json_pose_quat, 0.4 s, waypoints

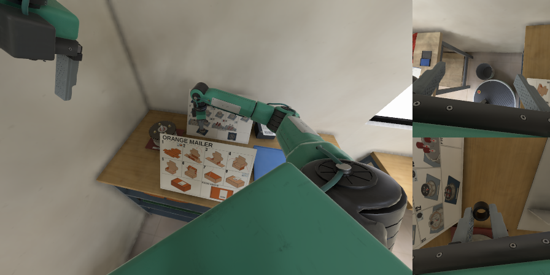R 632 -300 165, -1 0 -100, -91 42 0, 25. L 379 99 619, 10 59 -80, 64 -66 -40, 110. Base. Head -30 49. Camera 123 -41 715, 57 -33 -75, -50 -87 0
{"right": {"position": [0.632, -0.300, 0.165], "rotation": [0.003, 0.538, -0.843, 0.000], "gripper": 0.025}, "left": {"position": [0.379, 0.099, 0.619], "rotation": [0.275, -0.897, -0.311, -0.150], "gripper": 0.110}, "base": [0.000, 0.000, 0.000], "head": [-0.520, 0.851]}

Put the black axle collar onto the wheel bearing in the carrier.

{"right": {"position": [0.724, -0.183, 0.166], "rotation": [-0.001, 0.556, -0.831, 0.002], "gripper": 0.018}, "left": {"position": [0.379, 0.100, 0.619]}, "head": [-0.518, 0.851]}
